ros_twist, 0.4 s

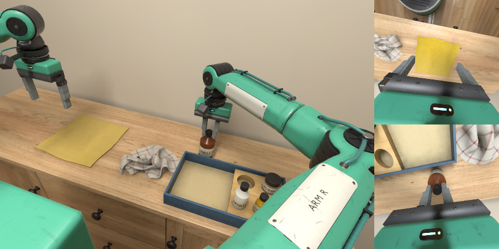R 655 -184 114, 0 0 -100, 0 100 0, 26. L 480 274 226, 0 0 -100, 0 100 0, 110. Base. Camera 71 -267 561, 78 22 -58, 32 -95 7

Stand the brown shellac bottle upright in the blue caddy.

right_twist: {linear: {x: 0.001, y: -0.001, z: 0.000}, angular: {x: 0.00, y: 0.01, z: 0.00}}
right_gripper: {position: 0.017}
left_twist: {linear: {x: 0.000, y: 0.000, z: 0.000}, angular: {x: 0.00, y: 0.00, z: 0.00}}
left_gripper: {position: 0.110}
cmd_vel: {linear: {x: 0.000, y: 0.000}, angular: {z: 0.000}}
